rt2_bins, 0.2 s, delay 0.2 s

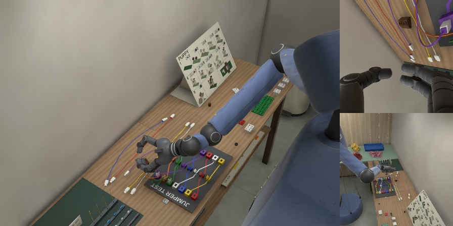R 767 -49 139, 77 39 -50, -63 54 -56, 19, tips 0 -21 158, 15 20 160, -15 20 160. Base. Camera -80 654 1445, 49 -52 -69, -73 -68 -1

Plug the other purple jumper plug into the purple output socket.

0 134 130 122 101 147 145 223 128 128 128 128 128 128 128 128 128 128 128 128
